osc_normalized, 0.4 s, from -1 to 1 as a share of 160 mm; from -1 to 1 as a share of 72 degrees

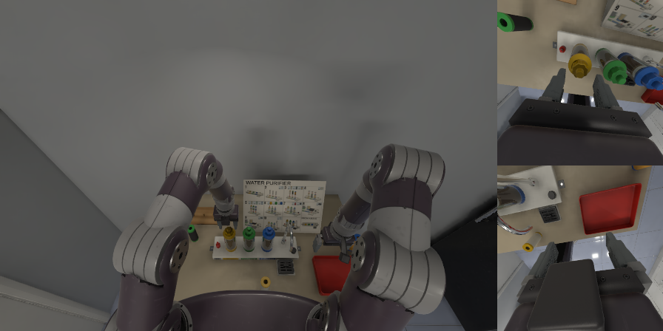R 331 -303 272, 0 0 -100, 0 -100 0, 94. L 436 91 245, -1 0 -100, 0 -100 0, 53. Base. Camera 25 -1 1011, 71 1 -70, 1 -100 0

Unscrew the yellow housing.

[-0.003, 0.003, 0.000, 0.000, 0.000, 0.000, -1.00, -0.004, 0.002, -0.020, 0.000, 0.000, 0.000, -0.13, 0.000, 0.000, 0.000]
